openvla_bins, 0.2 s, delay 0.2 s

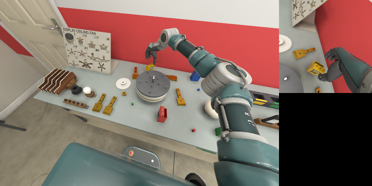R 82 -239 677, 1 57 82, -55 -69 48, 64, tips 15 8 125, 21 87 125, 4 88 125, -12 88 122, -28 90 109. Base. Head 17 55. Camera 1370, 0 -56 -83

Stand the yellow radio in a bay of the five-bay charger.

127 134 136 129 127 127 176 128 128 128 128 128 128 128 128 128 128 128 128 128 128 128 128 128 128 128 128
